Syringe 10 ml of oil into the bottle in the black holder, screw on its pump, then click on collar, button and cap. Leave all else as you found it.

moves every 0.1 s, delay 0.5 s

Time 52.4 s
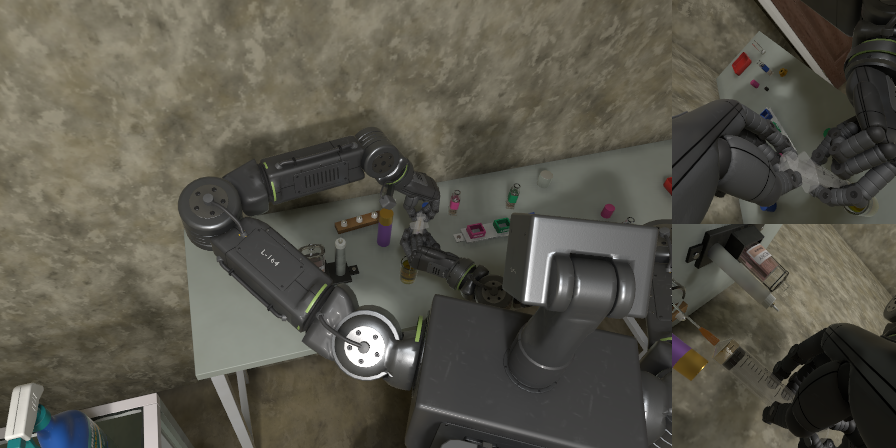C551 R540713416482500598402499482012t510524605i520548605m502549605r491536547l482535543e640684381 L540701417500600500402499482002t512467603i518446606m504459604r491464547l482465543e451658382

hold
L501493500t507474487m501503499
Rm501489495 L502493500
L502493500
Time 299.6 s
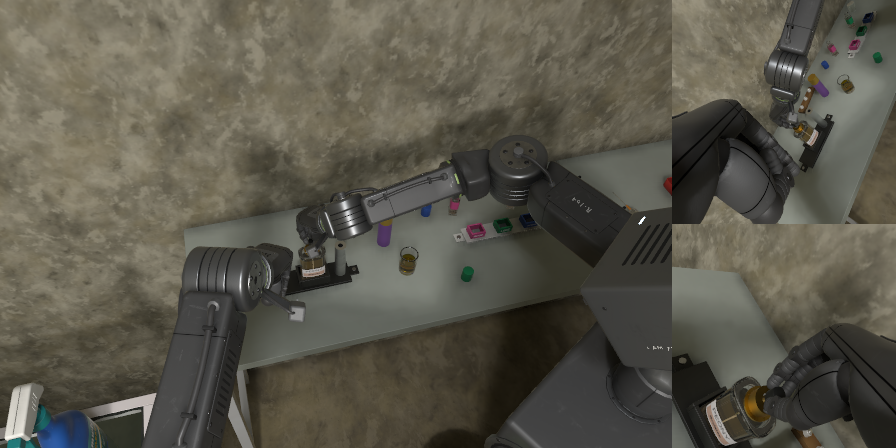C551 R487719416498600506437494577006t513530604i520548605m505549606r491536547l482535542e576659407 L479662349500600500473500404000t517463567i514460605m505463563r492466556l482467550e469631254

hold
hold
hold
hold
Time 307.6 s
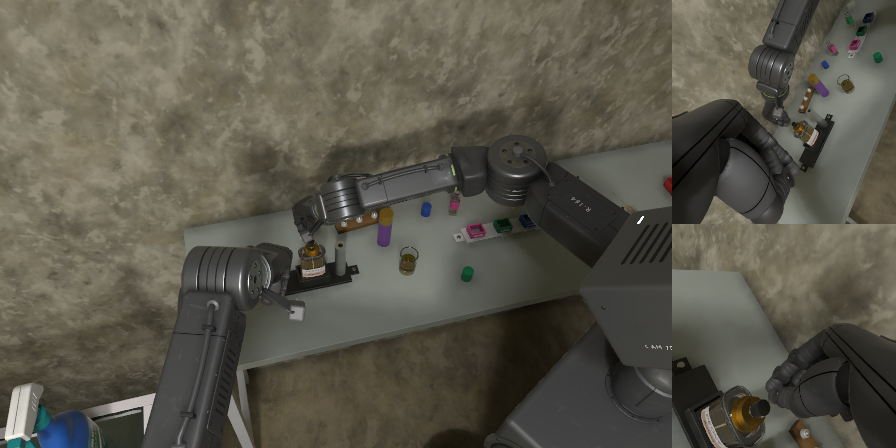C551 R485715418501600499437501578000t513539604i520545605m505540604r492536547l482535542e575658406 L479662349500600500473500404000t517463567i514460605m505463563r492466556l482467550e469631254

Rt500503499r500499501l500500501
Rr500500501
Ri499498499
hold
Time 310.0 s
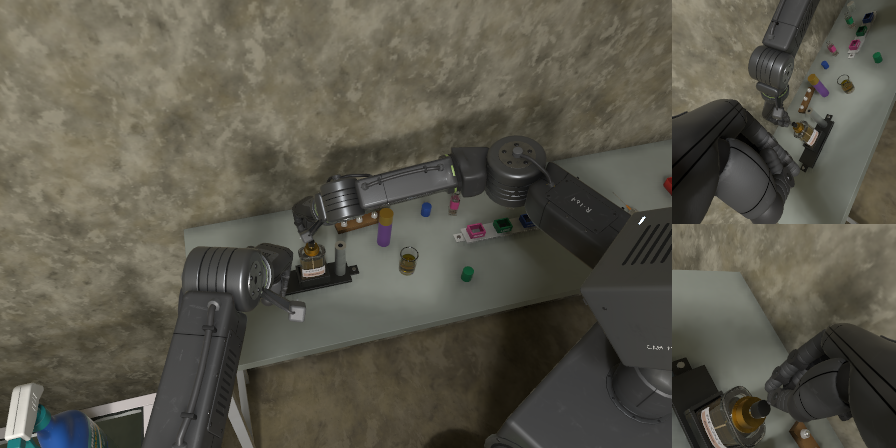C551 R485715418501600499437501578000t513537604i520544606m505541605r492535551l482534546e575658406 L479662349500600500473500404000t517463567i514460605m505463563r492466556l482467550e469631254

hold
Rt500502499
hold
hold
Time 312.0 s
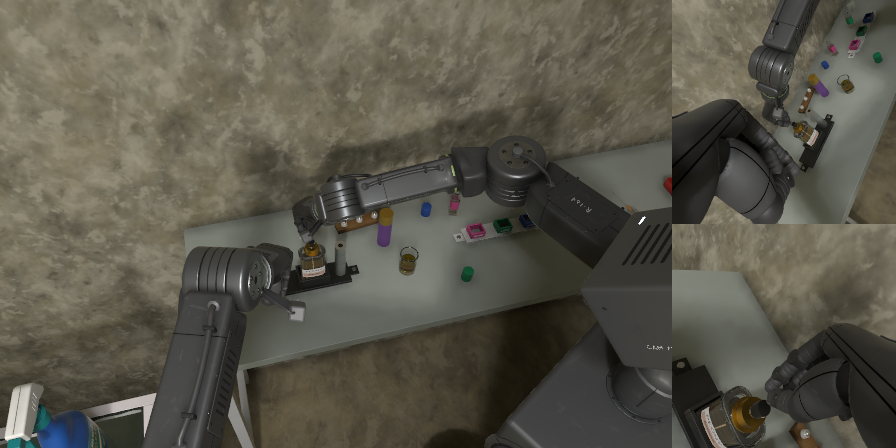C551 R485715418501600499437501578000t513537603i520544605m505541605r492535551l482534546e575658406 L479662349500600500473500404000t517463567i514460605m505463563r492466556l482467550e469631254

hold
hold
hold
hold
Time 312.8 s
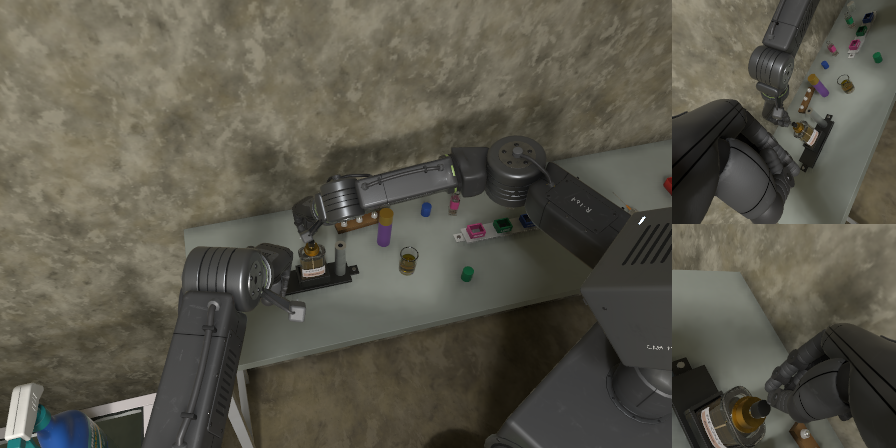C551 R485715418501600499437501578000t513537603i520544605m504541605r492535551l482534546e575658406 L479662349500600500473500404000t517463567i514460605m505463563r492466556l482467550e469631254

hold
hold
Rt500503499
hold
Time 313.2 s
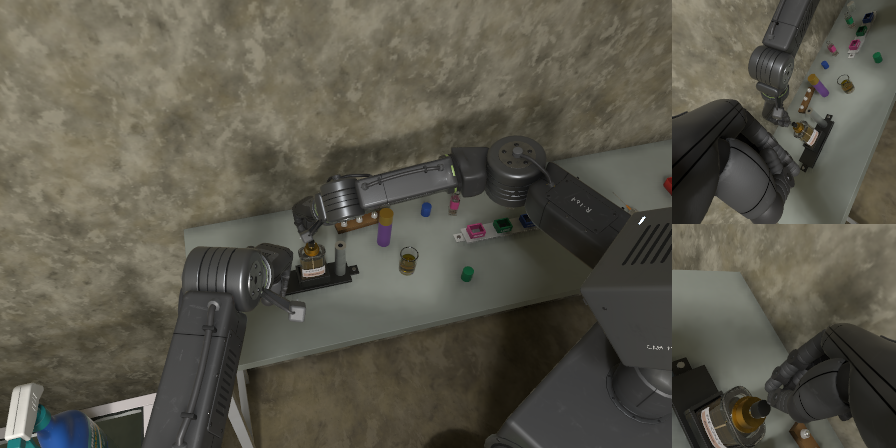C551 R485715418501600499437501578000t513537603i520544605m505541605r492535551l482534546e575658406 L479662349500600500473500404000t517463567i514460605m505463563r492466556l482467550e469631254

hold
hold
hold
hold
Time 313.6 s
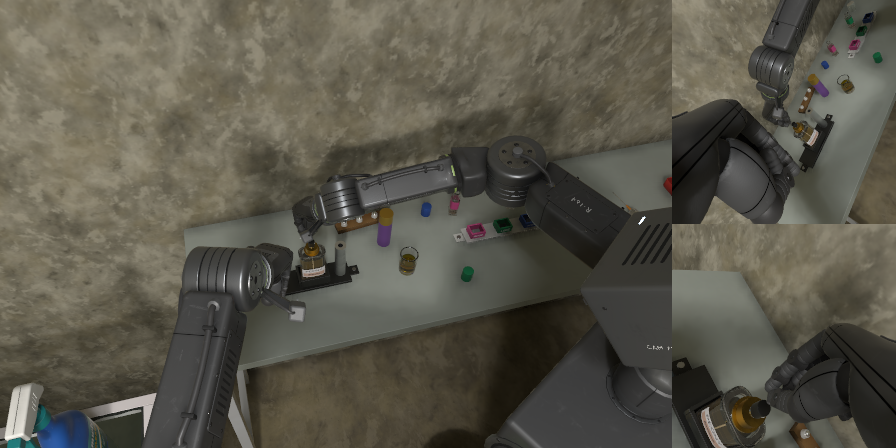C551 R485715418501600499437501578000t513537603i520544605m505541605r492535551l482534546e575658406 L479662349500600500473500404000t517463567i514460605m505463563r492466556l482467550e469631254

hold
hold
hold
hold
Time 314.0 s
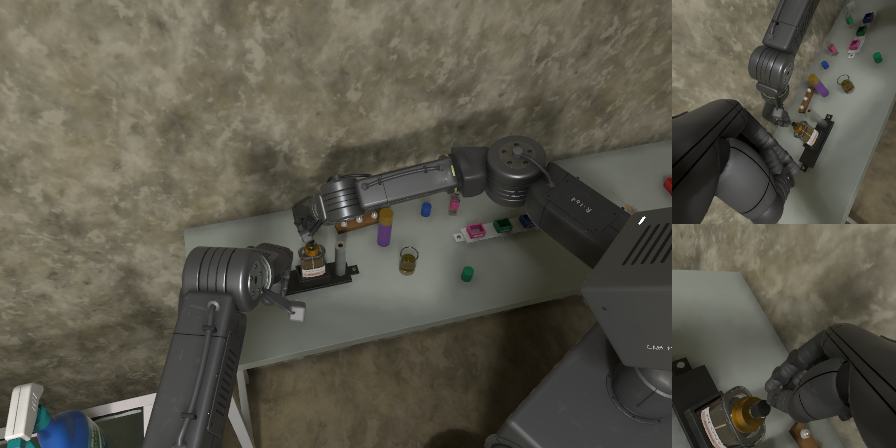C551 R485715418501600499437501578000t513537603i520544605m505541605r492535551l482534546e575658406 L479662349500600500473500404000t517463567i514460605m505463563r492466556l482467550e469631254

hold
hold
hold
hold
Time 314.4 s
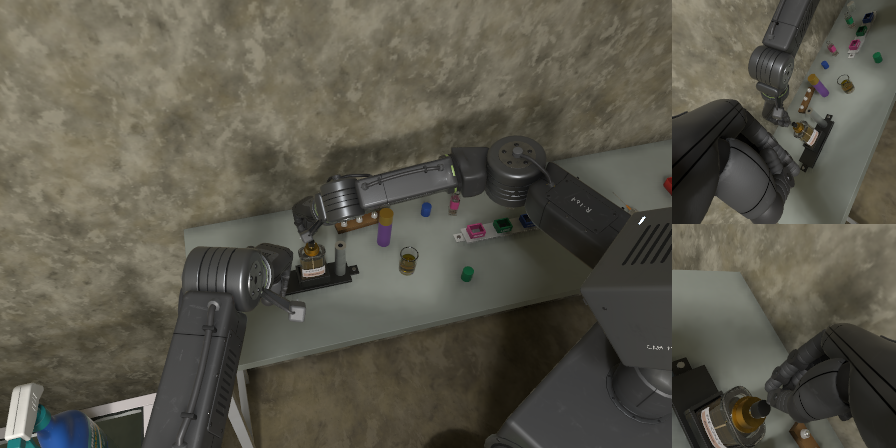C551 R485715418501600499437501578000t513537603i520544605m505541605r492535551l482534546e575658406 L479662349500600500473500404000t517463567i514460605m505463563r492466556l482467550e469631254

hold
hold
hold
Rm499500500
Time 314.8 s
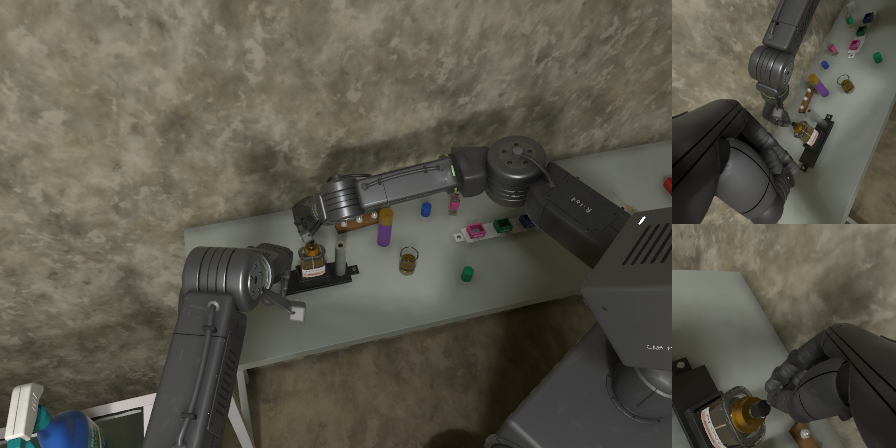C551 R485715418501600499437501578000t513537603i520544605m505541605r492535551l482534546e575658406 L479662349500600500473500404000t517463567i514460605m505463563r492466556l482467550e469631254

hold
hold
hold
Rt501502499m500499499
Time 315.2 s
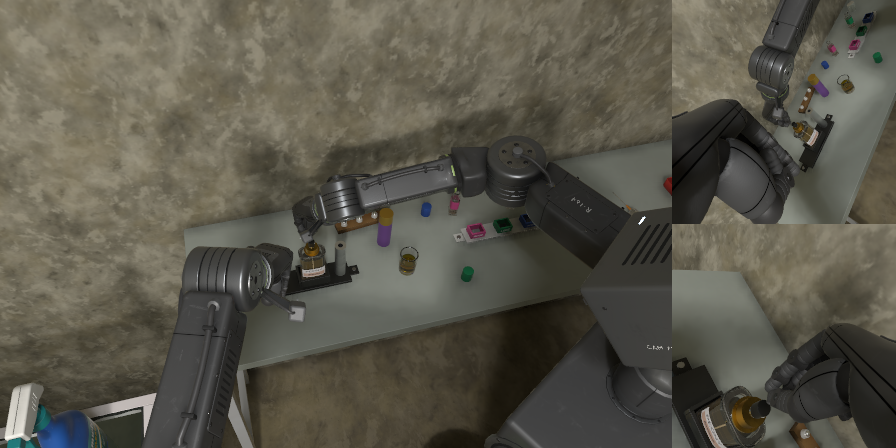C551 R485715418501600499437501578000t513537603i520544605m505541605r492535551l482534546e575658406 L479662349500600500473500404000t517463567i514460605m505463563r492466556l482467550e469631254

hold
hold
Rm501500500
hold
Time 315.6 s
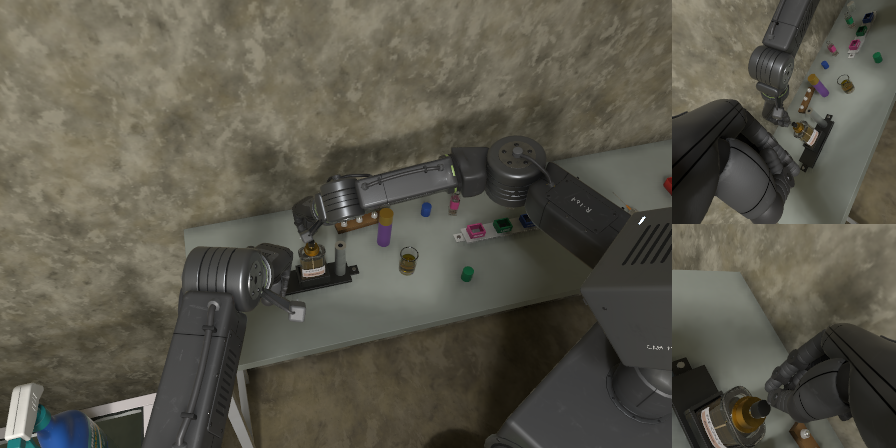C551 R485715418501600499437501578000t513537603i520544605m504541605r492535551l482534546e575658406 L479662349500600500473500404000t517463567i514460605m505463563r492466556l482467550e469631254

Rt501503499m501499500
hold
hold
hold
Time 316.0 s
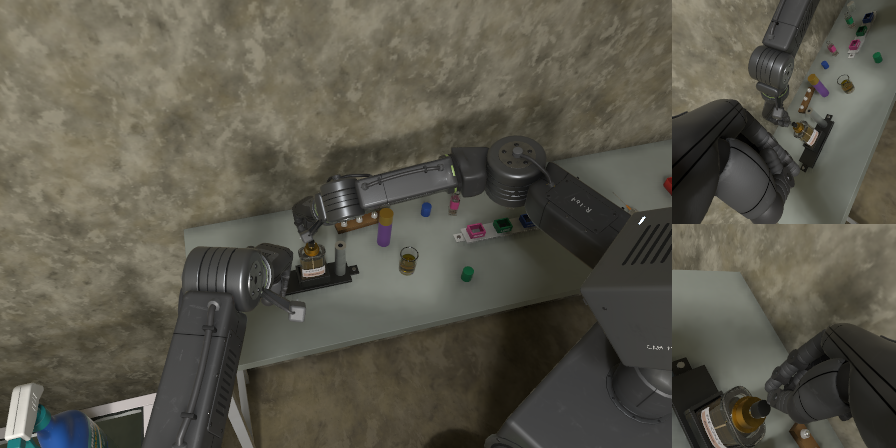C551 R485715418501600499437501578000t513537603i520544605m504541605r492535551l482534546e575658406 L479662349500600500473500404000t517463567i514460605m505463563r492466556l482467550e469631254

Rt500503499
hold
hold
hold
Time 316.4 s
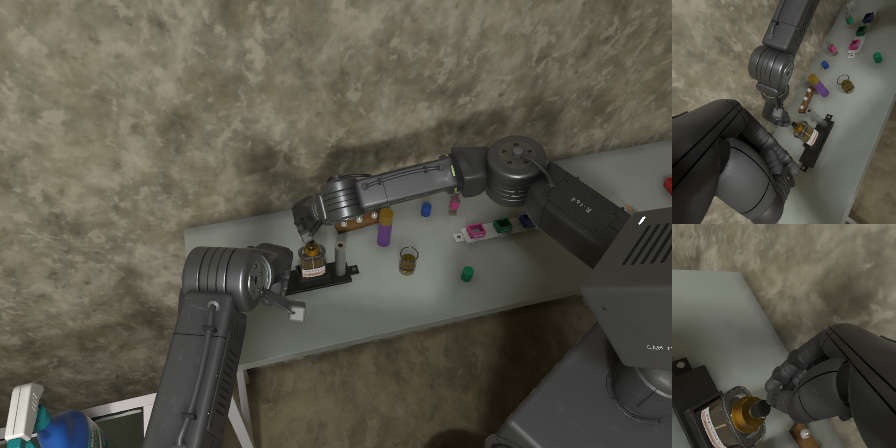C551 R485715418501600499437501578000t514537603i520544605m505541605r492535551l482534546e575658406 L479662349500600500473500404000t517463567i514460605m505463563r492466556l482467550e469631254

hold
hold
hold
hold
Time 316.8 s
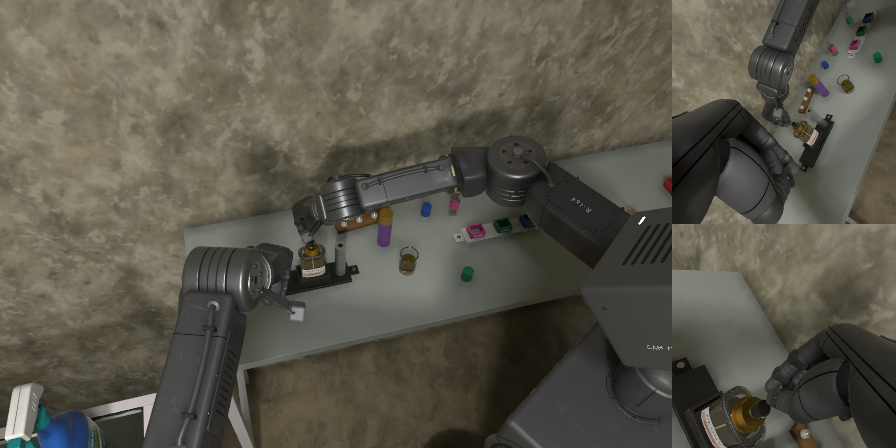C551 R485715418501600499437501578000t514537603i520544605m505541605r492535551l482534546e575658406 L479662349500600500473500404000t517463567i514460605m505463563r492466556l482467550e469631254

hold
hold
hold
hold
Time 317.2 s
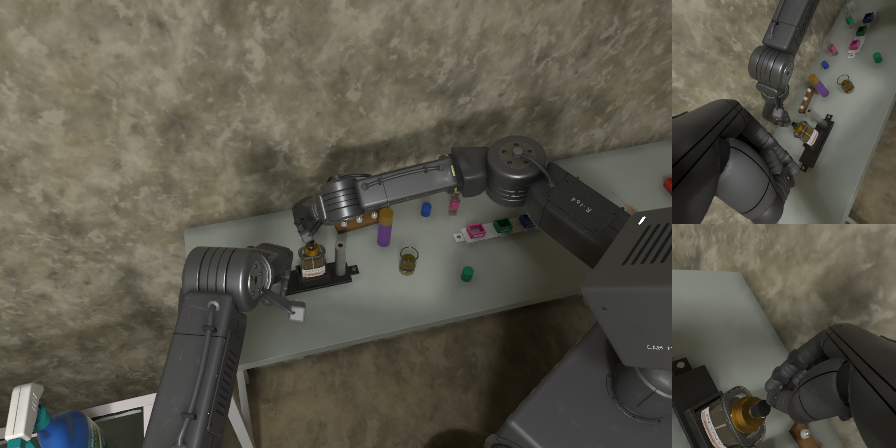C551 R485715418501600499437501578000t514537603i520544605m505541605r492535551l482534546e575658406 L479662349500600500473500404000t517463567i514460605m505463563r492466556l482467550e469631254

hold
hold
hold
hold
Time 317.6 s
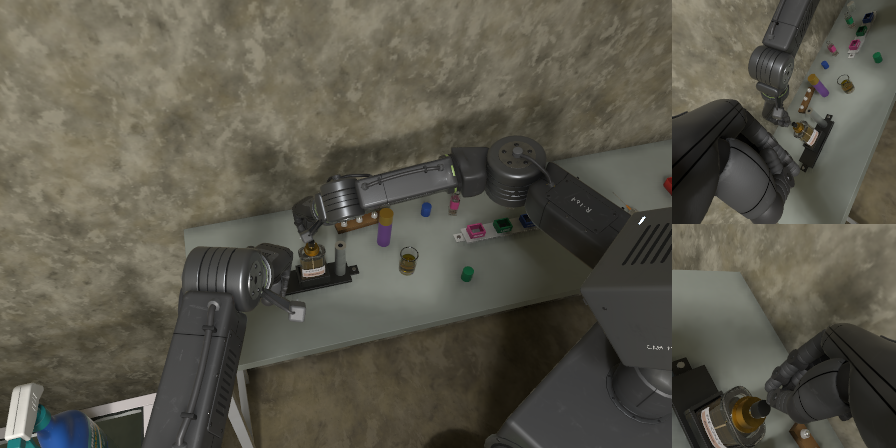C551 R485715418501600499437501578000t514537603i520544605m505541605r492535551l482534546e575658406 L479662349500600500473500404000t517463567i514460605m505463563r492466556l482467550e469631254

hold
hold
hold
R504490500t500502500i500499500m500501500
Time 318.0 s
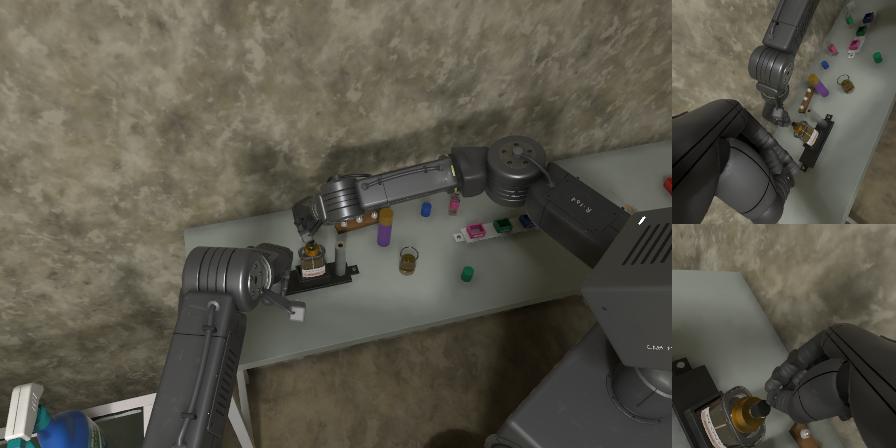C551 R485715418501600499437501578000t514537603i520544605m505541605r492535551l482534546e575658406 L479662349500600500473500404000t517463567i514460605m505463563r492466556l482467550e469631254

R508483503t500491501i501508501m500511501r500500501l500500501
R521483510t500477501i502520501m501523501r500498503
R536491518t500471500i500521500m500525500r500499504l500500501e531491518
R549499525t499478500i499519499m500520500r500499503l500500501
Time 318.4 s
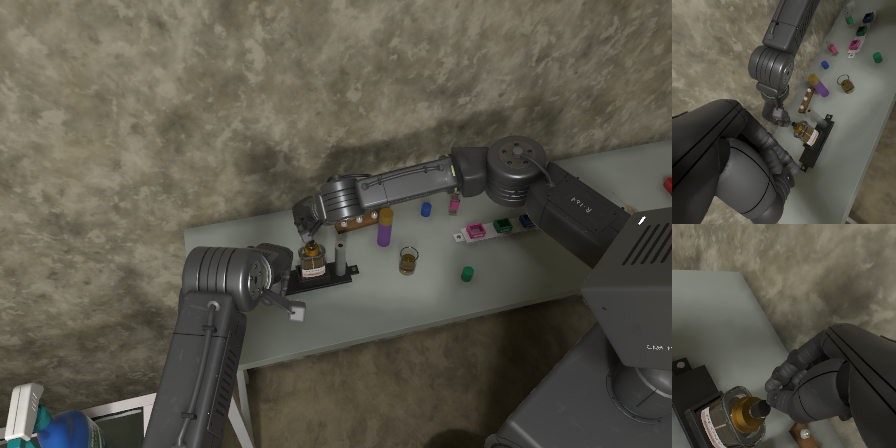C551 R485715418501600499437501578000t514537603i520544605m505541605r492535551l482534546e575658406 L479662349500600500473500404000t517463567i514460605m505463563r492466556l482467550e469631254

R557504530l500500501
R560507532m500505500r500500501l500500501
R561509532l501499503
R561510531500500500500e558503513
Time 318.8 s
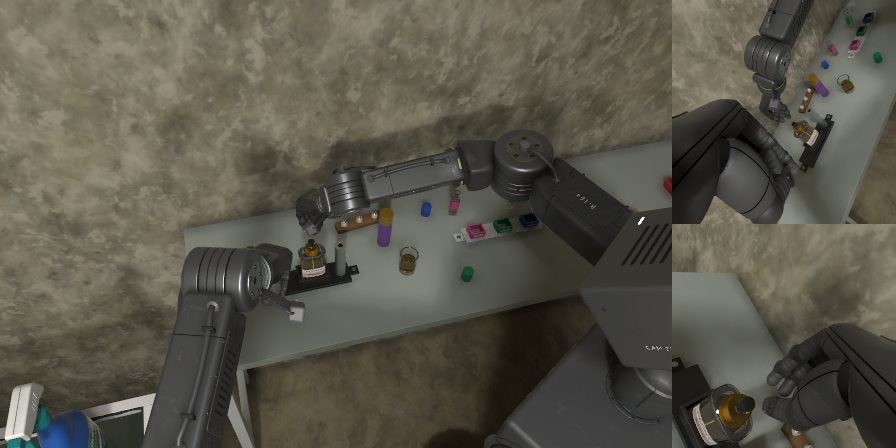C551 R489711420501600500437501578019t514524605i521556607m506556606r492534553l482534547e578656407 L479662349500600500473500404000t517463567i514460605m505463563r492466556l482467550e469631254

R561510531t500501500e556502509
R561510531e556502505
R561512531e554504502
R561512530e552505499
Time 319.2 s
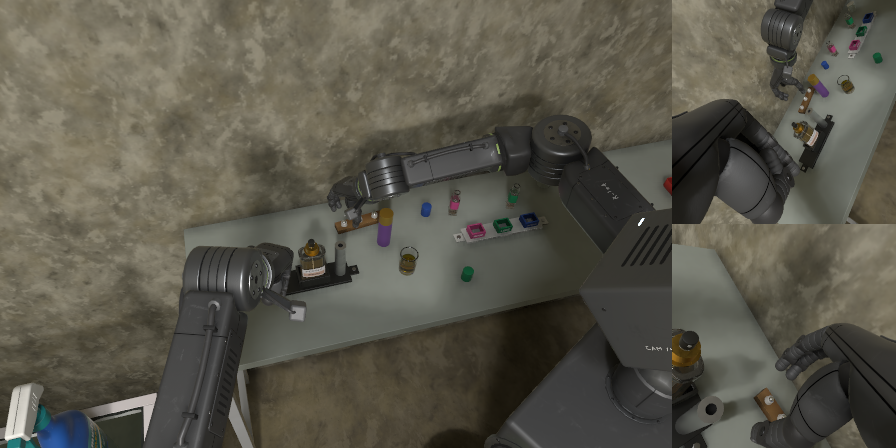C551 R507712430501600500437501578050t513508604i520570606m505570606r492533555l482534548e595655415 L480662349500600500472500404000t517463567i514460605m505463563r492466556l482467550e469632254

R560511530e550505495
R560511530e547504493
R560512530e546503490
R560512530e541503489
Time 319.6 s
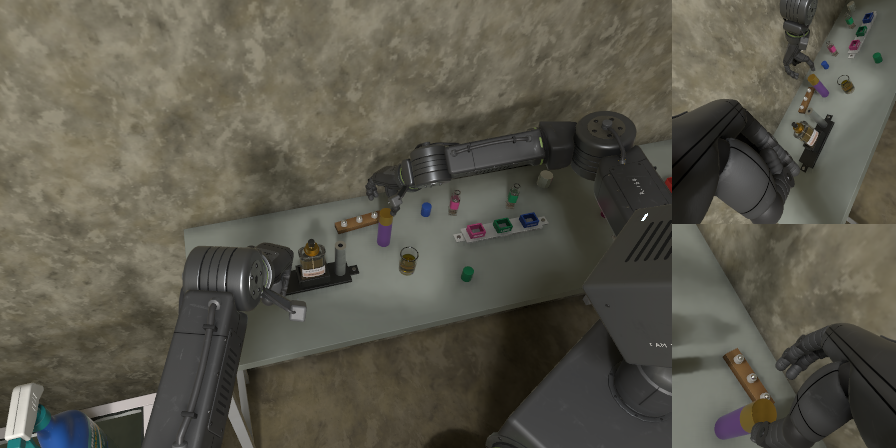C551 R528716440500600500437500577050t513508604i520570606m505571606r492534555l482533550e615656419 L480662349500600500473500404000t517463567i514460605m505463563r492466556l482467550e469631254

R560512530
R560512529
R560511529
R561511529
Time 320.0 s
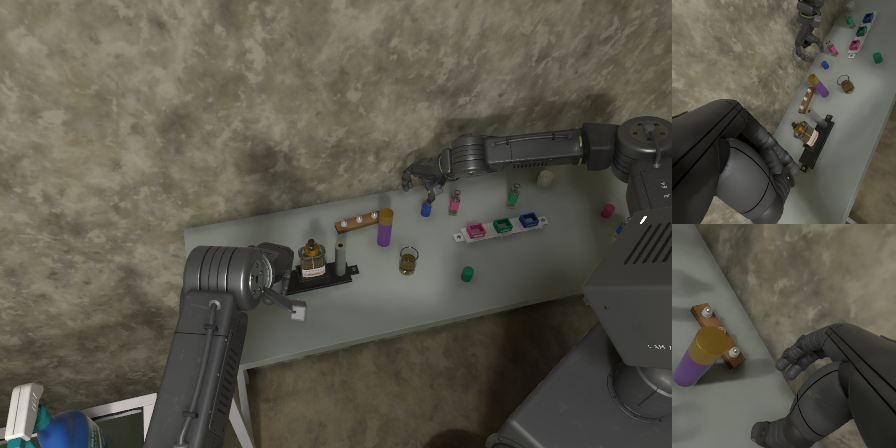C551 R548720451501600500437501577050t513508604i520570606m505571606r492534555l482533550e633658417 L480662349500600500473500404000t517463567i514460605m505463563r492466556l482467550e469631254

R561511529
R561512528
R561512528
R561512528
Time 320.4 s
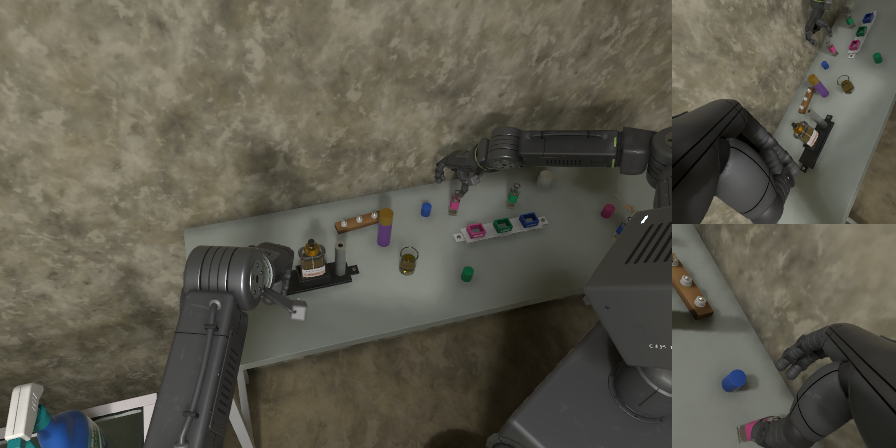C551 R569725461501600499437501577050t513508604i520570606m505571606r492534555l482533550e648659413 L480661349500600500473500404000t517463567i514460605m505463563r492466556l482467550e469631254

R561511527
R561510527501500501500
R562510526
R562510525
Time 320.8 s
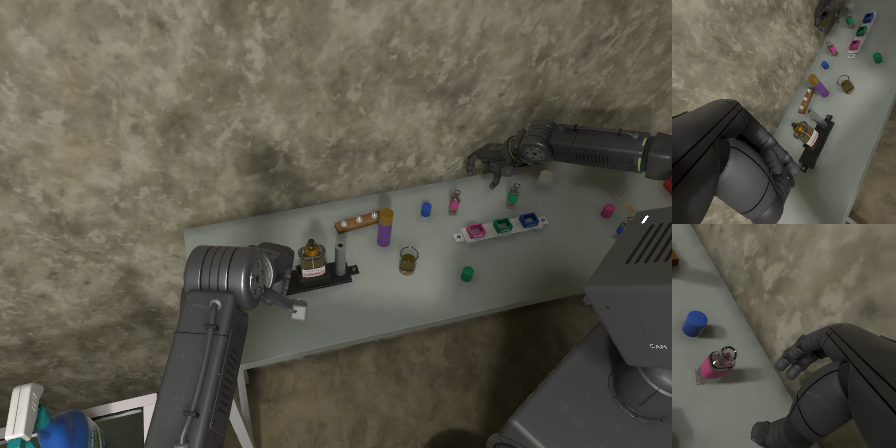C551 R590729472501600499437501577050t513508604i520570606m505571606r492534555l482533550e657660408 L480661349500600500473500404000t517463567i514460605m505463563r492466556l482467550e469631254

R561509523
R556508520
R548506515
R531503509
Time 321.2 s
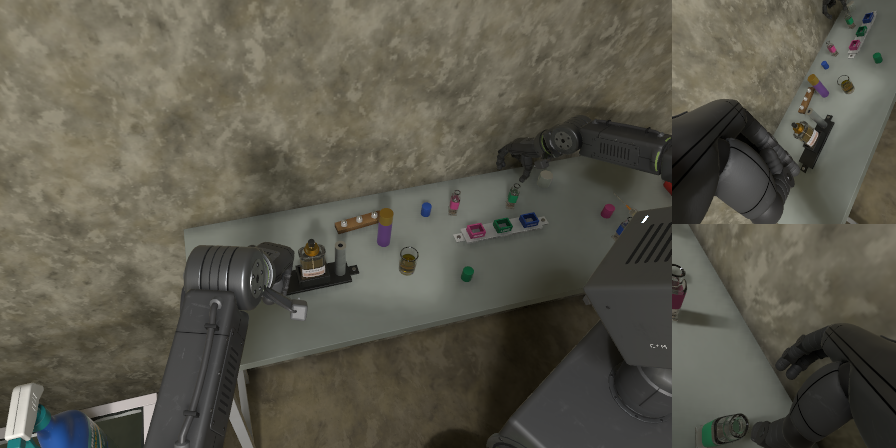C551 R611733481500600499437500578050t513508604i520570606m505571606r492534555l482533550e662662405 L480661350500600500473500404000t517463567i514460605m505463563r492466556l482467550e469631254

R516501503
hold
hold
hold
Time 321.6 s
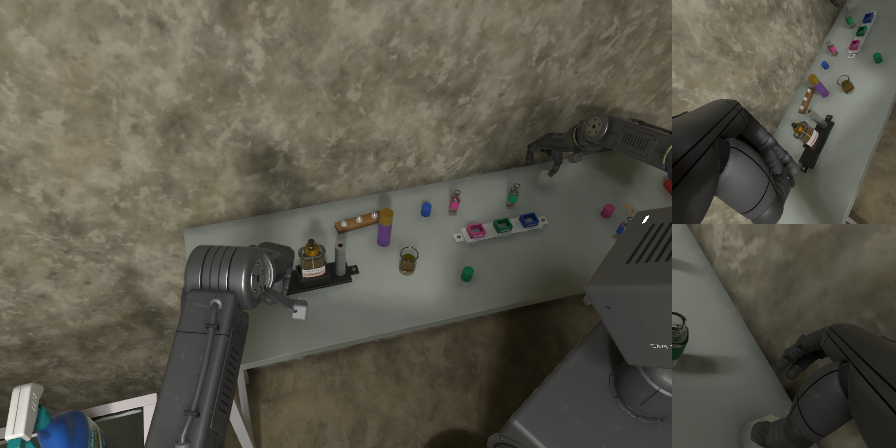C551 R631737489499600499437500578050t513508604i520570606m505571606r492534555l482533550e662664405 L480661350500600500473500404000t517463567i514460605m505463563r492466556l482467550e469631254

hold
hold
R499498498
R499497497
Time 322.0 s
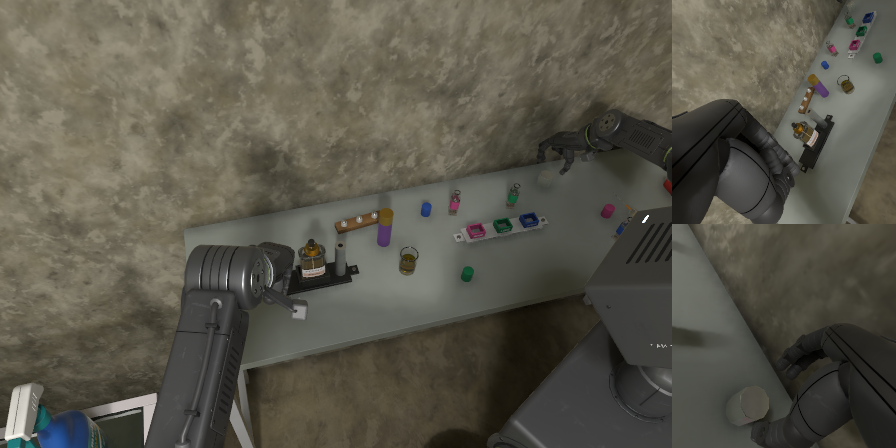C551 R637737491499600500437500578050t513508604i520570606m505571606r492534555l482533550e660666406 L480661350500600500473500404000t517463567i514460605m505463563r492466556l482467550e469631254

hold
R500498497
hold
hold
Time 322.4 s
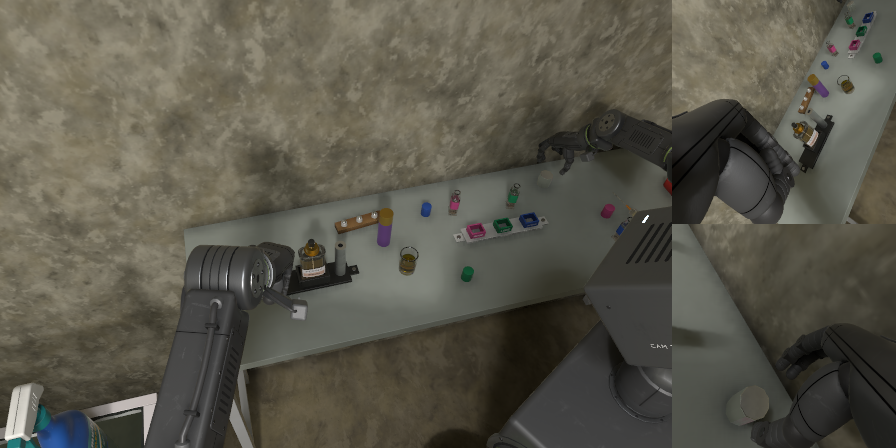C551 R637737491500600500437500578050t513508604i520570606m505571606r492534555l482533550e660666406 L480661350500600500473500404000t517463567i514460605m505463563r492466556l482467550e469631254

hold
hold
hold
hold
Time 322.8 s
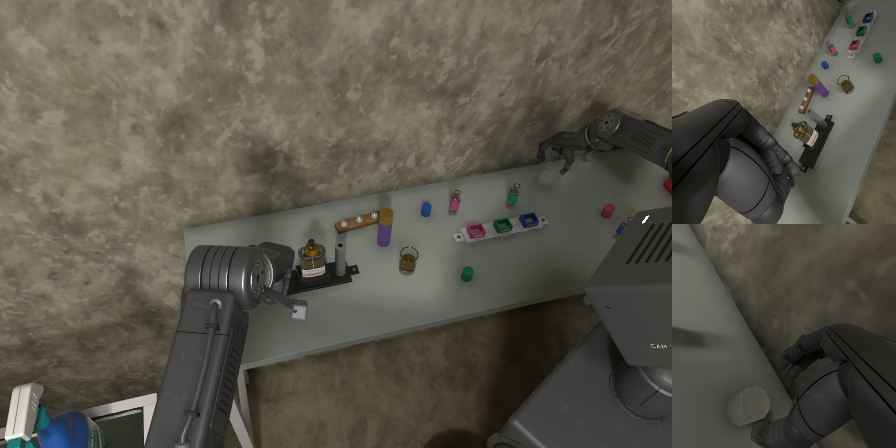C551 R637737491500600500437500577050t513508604i520570606m505571606r492534555l482533550e661666405 L480661350500600500473500404000t517463567i514460605m505463563r492466556l482467550e469631254

hold
hold
hold
hold
